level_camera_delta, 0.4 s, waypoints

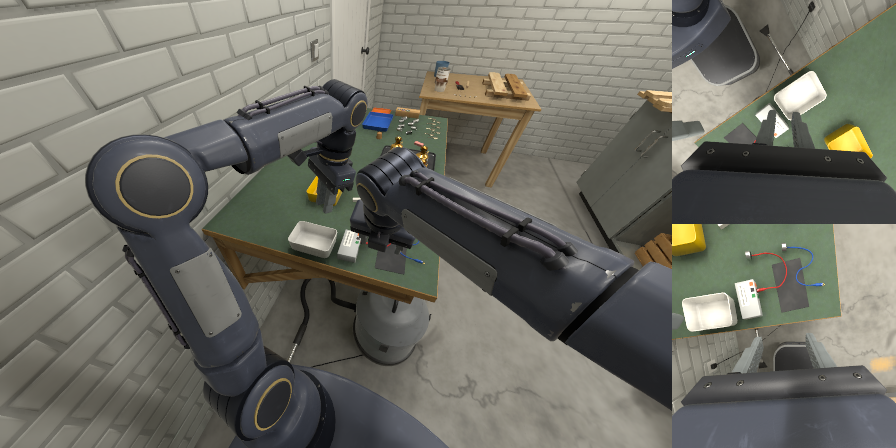R 95 394 329, 12 94 33, 93 2 -38, 61. L -28 379 437, -17 99 -3, -54 -7 84, 22. Camera 1464, 0 72 70, 100 0 0

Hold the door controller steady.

R446586538536491486500 L587559517493553516500
